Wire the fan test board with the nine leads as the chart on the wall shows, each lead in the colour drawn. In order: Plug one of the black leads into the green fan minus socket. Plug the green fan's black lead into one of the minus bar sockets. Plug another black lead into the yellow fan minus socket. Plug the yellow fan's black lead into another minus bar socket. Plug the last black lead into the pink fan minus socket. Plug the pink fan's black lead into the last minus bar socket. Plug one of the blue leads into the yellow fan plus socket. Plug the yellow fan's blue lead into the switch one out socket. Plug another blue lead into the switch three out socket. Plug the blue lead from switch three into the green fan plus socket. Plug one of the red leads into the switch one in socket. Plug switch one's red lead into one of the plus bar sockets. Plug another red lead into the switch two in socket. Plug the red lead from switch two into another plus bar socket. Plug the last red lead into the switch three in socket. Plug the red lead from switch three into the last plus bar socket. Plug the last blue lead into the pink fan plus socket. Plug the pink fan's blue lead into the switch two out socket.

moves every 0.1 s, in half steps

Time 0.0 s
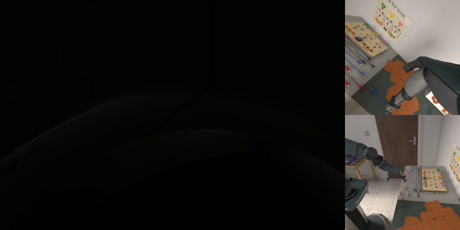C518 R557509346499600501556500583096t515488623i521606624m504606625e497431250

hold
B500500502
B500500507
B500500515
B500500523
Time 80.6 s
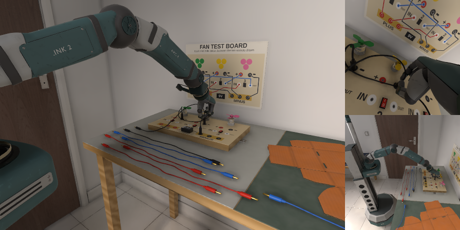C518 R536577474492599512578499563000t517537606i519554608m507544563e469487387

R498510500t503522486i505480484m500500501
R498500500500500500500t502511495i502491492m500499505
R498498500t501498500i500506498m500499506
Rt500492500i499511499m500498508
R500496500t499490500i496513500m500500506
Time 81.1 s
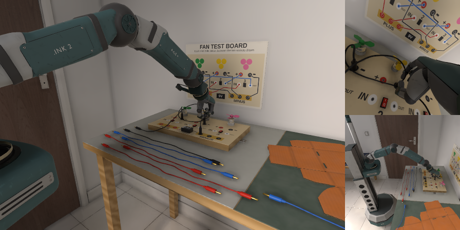C518 R535577474492599512578499563003t518533606i519561607m507543570e469486387

R504492496t499492501i497508501m500501505
R511478488500502500500t500497500i499502500
R513458483500504500500
R505436478i500499500
R487424479
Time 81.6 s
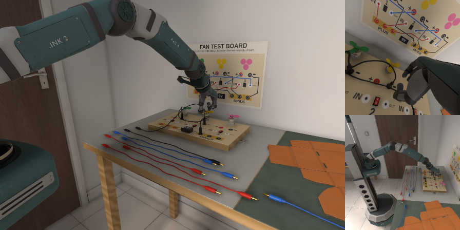C518 R537567470492599512579499561011t518528606i518565607m507544574e468480384

R450430492502498502500
R416448504502494502500
R395472511502492502500
R389490513502490504500
R387504515502490504500
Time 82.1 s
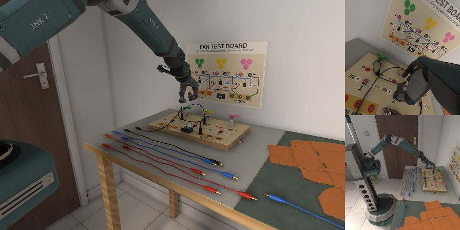C518 R514558472489598514575499566011t518528606i518565607m507544574e457464380

R387508517504490504500
R385508517504490504500
R385508515502490504500
R385510515502488504500
R385510515502488504500
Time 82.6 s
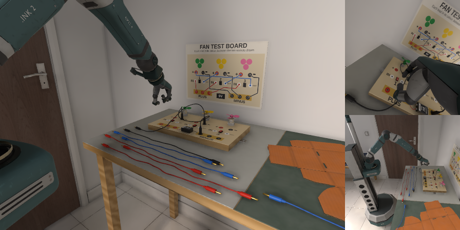C518 R484560476485598516568499574011t518528606i518565607m507544574e445457381

R387516515502488506500
R393524515502488506500
R411548512502490504500
R432570509502492504500
R460580506
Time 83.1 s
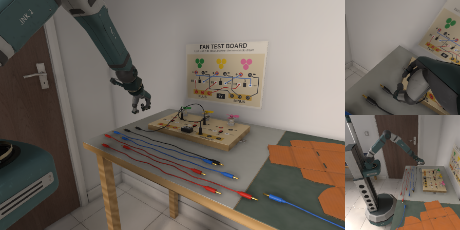C518 R462572478480597516561500579011t518528606i518565607m507544574e438458385

R482580503
R494562502
R498540502
R500520500
R500508500
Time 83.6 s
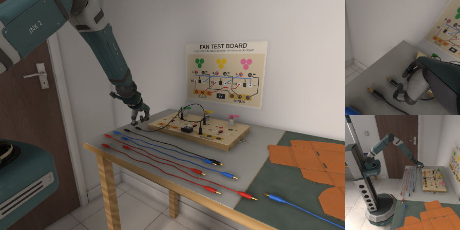C518 R461584479479597516561500579011t518528606i518565607m507544574e439466392

hold
R500500500
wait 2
R498508502500498500500t500502500i500498500
R494516504t500508497i501493497m500500498
R492522504500498500500t500503499i501497499m499500500
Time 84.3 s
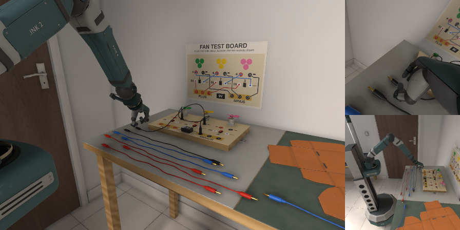C518 R460585479479597516560500580008t518531606i518563607m507544573e439467393

R492522504t501509497i502492497m500500498
R496522502t500499501i500499501m500500501
R500518502t500497502i499503502m500500502
R500516500m500500502
R500510500
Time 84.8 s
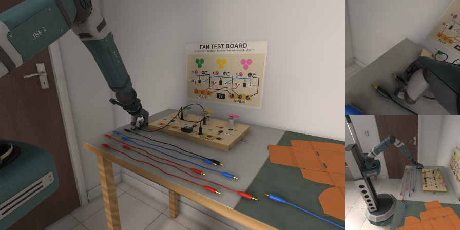C518 R459590480479597515560500580004t518533606i518561607m506544574e439471395

R500504500
hold
hold
R500500500t500505500i501495500
hold
hold
